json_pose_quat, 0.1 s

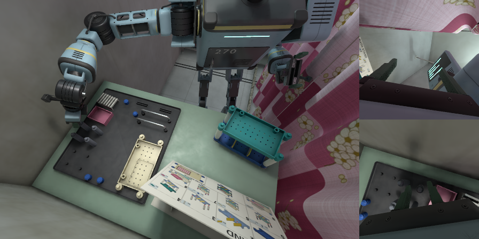R 418 -709 101, 8 -41 -91, -98 -21 1, 40. L 252 223 224, 55 -24 80, -81 9 58, 110. Base. Camera 741 -231 741, -46 -4 -89, -2 100 -3
{"right": {"position": [0.418, -0.709, 0.101], "rotation": [0.141, 0.760, -0.613, 0.163], "gripper": 0.040}, "left": {"position": [0.252, 0.223, 0.224], "rotation": [0.724, 0.282, 0.139, 0.614], "gripper": 0.110}, "base": [0.000, 0.000, 0.000]}

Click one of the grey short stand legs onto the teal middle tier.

{"right": {"position": [0.419, -0.710, 0.093]}}
